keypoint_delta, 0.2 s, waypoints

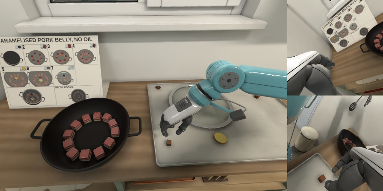R 93 369 236, 0 100 0, -98 0 -19, 14, tips 15 27 124, 15 67 125, 6 44 74. L -414 173 15, 0 100 0, 43 0 -90, 96, tips 15 12 123, 21 -106 124, 4 -106 125. Base. Head -26 42. Camera 437, 0 66 75, 100 0 0

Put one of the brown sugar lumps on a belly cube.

R495526497505501501496501499t500500500i500500500m500500500 E501500
